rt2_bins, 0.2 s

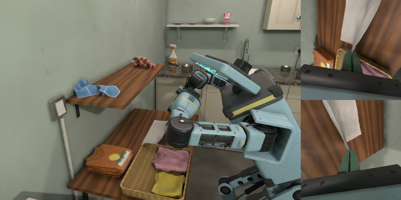R 486 -233 941, 54 0 -84, 84 -1 54, 2. L 488 53 941, 54 0 -84, -84 0 -54, 2. Base. Camera 321 1062 1491, 24 -90 -37, -97 -26 -1

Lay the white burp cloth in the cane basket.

0 117 128 116 128 144 128 255 116 128 116 128 144 128 255 128 128 128
